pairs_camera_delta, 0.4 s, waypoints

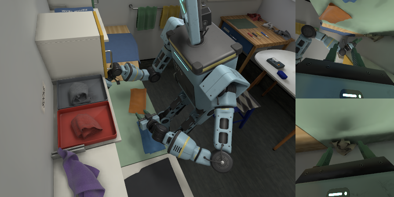R -357 -63 1248, -70 63 35, 40 74 -54, 80. L -40 89 1067, -49 -43 75, -87 32 -39, 43. Base. Camera 1012, 10 -65 -75

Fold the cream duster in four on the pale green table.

R: position x=-22 y=+11 z=-5 rotation rx=-2.6 ry=+5.2 rz=+3.4 | L: position x=+5 y=+1 z=-7 rotation rx=+1.4 ry=-1.1 rz=+0.0
